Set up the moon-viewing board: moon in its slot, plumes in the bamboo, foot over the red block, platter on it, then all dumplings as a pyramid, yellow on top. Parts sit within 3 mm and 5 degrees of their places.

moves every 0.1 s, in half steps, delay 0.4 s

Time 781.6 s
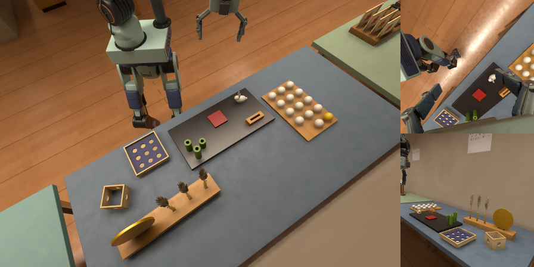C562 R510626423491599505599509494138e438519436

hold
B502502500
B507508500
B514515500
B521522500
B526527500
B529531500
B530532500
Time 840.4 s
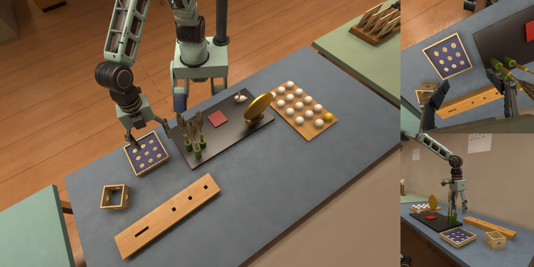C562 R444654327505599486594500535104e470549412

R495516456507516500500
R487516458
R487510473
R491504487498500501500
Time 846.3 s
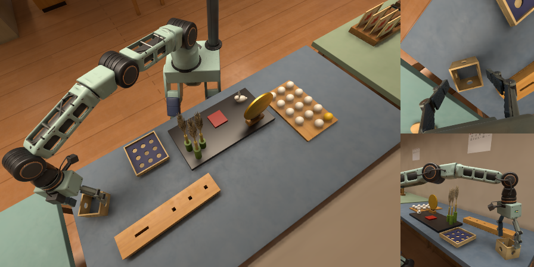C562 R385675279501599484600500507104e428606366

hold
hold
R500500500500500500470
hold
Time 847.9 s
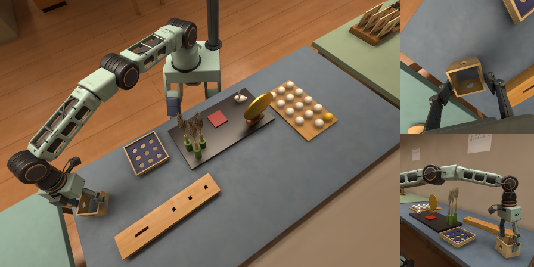C562 R385676278501599483600500507079e428606366

R577484579503490498500
R578488581504488500500
R578490581503488498500
R581492581503488498500
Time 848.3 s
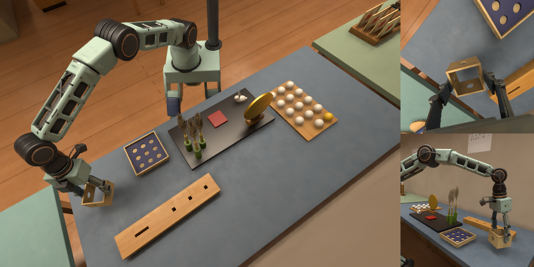C562 R394669288501598482600501509079e437581375

R581494581503488498500
R578494578502488499500
R578496578502488499500
R579496580502488499500
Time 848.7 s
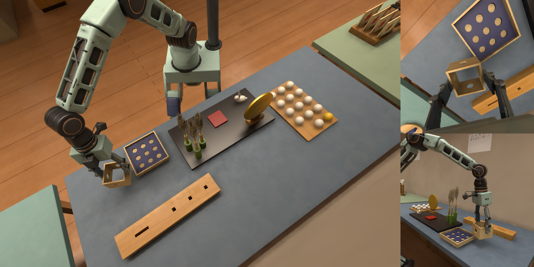C562 R411666305502598482599501517079e447562389

R576492577503488498500
R577490576503486498500
R581488574502486499500
R586490568502488499500
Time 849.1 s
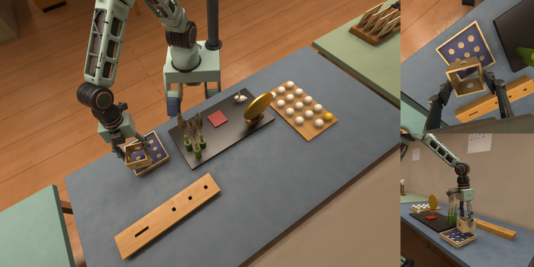C562 R428664323504598482597501526079e456550404

R591492561502488499500
R594496554502488499500
R598500549502488499500
R600502545502488499500
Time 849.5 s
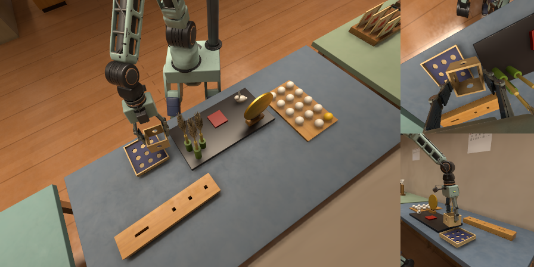C562 R446662339506598483594501535079e463544420

R602502544502488499500
R601506542502490499500
R600510541502492499500
R593512538501494497500
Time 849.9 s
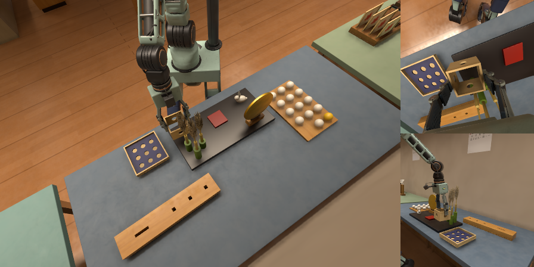C562 R466661352507598484590501544079e469541434

R580514532501496497500
R566518525
R546522516
R528522511
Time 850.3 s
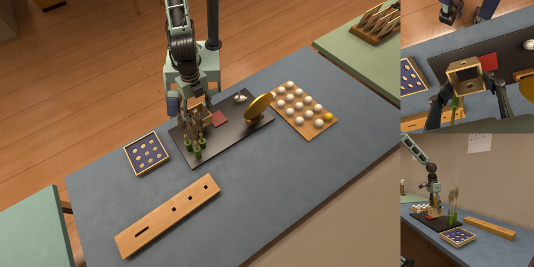C562 R489663362507599485586501550079e472541441

R512518504
R503514501
R500508500
hold
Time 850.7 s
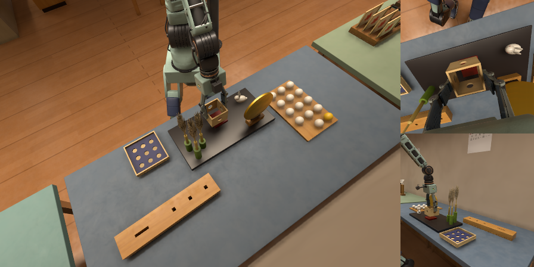C562 R503667368508599485586501552079e473541440

R500500500
hold
hold
R501504502
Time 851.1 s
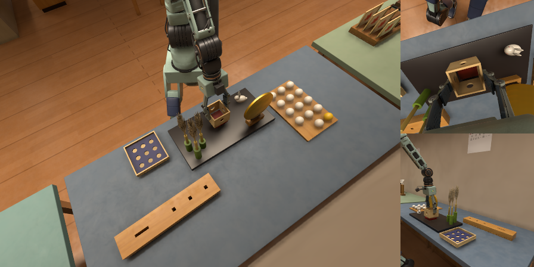C562 R505670368509599485586500552079e473541437

R501506502
R501508502502498499500
R501510502
R500516500500500500500
R501520502
R502516499
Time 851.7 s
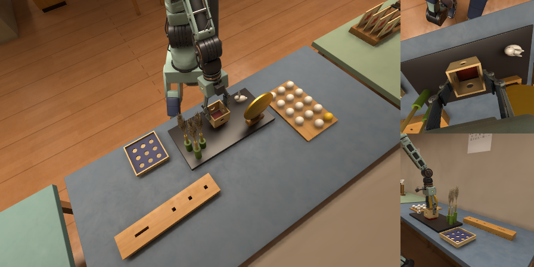C562 R505671368509598485586500552079e474541437

R500508500
hold
hold
hold
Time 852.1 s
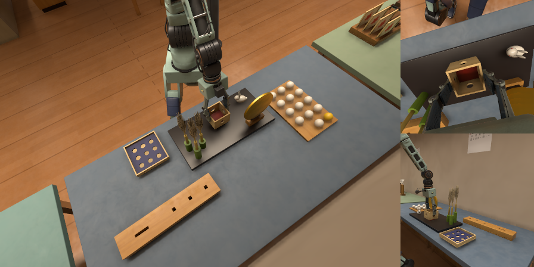C562 R505674369509599486585500552079e474541433

hold
hold
hold
hold
